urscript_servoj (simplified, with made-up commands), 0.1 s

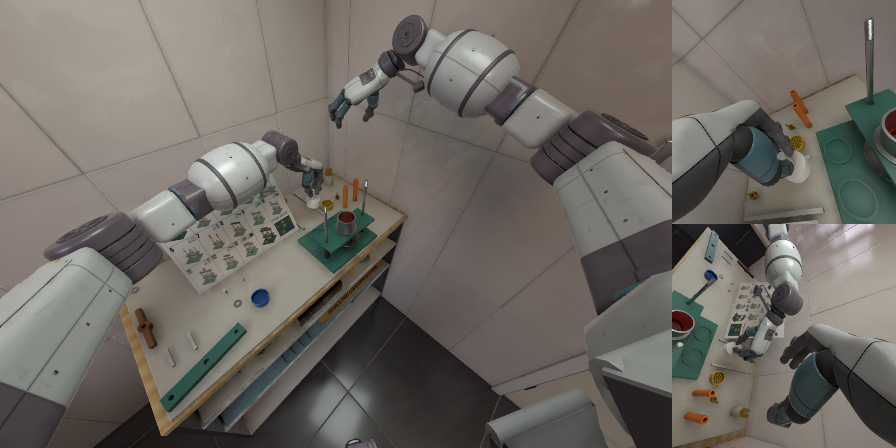R joints 92 47 -67 75 106 -67 -80, 846 -269 1250, 50 2 -87, -5 100 0, 78, tips 21 9 154, 33 107 155, 9 107 155. L joints 79 15 -74 69 64 -56 6, 827 -115 998, 0 2 -100, -69 72 1, 7, tips 22 -42 153, 33 -68 154, 9 -72 154. Torso joints 558. Base. Head -15 46. Camera 120 -20 1539, 67 -18 -72, -26 -97 0
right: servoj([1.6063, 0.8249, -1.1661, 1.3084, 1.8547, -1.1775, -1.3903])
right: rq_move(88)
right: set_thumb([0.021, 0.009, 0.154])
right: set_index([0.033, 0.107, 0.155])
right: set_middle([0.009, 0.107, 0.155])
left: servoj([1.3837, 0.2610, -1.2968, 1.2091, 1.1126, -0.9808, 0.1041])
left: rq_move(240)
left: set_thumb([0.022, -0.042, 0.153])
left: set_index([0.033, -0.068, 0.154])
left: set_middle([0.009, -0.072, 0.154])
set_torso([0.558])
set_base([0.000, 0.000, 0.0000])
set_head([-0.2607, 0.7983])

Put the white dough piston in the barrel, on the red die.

right: servoj([1.6192, 0.8200, -1.1602, 1.3008, 1.8538, -1.1913, -1.3842])
right: rq_move(87)
left: servoj([1.4075, 0.2804, -1.3050, 1.3793, 0.9672, -1.0926, 0.4250])
left: rq_move(255)
left: set_thumb([0.023, -0.054, 0.149])
left: set_index([0.032, -0.063, 0.152])
left: set_middle([0.009, -0.064, 0.151])
set_base([0.000, 0.000, -0.0002])
